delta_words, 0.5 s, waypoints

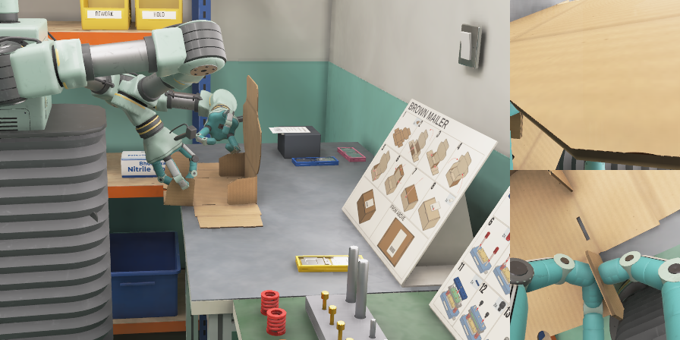R -149 486 1590, 50 86 7, -67 44 -60, 1, tips 0 -8 131, 9 6 132, -6 1 132. L -77 428 1805, 7 21 -97, 35 -92 -18, 33, tips 0 25 132, 22 -12 133, -21 -12 132. Base. Camera 1288, 1 27 96, 100 -2 0

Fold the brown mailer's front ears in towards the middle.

R right 23 down 2 away 4 tipnear 3 tipleft 23 open 5t500513490i479487481m519491482 L down 5 tipleft 1 open 6t500500500i506492502m500500500 B500500500
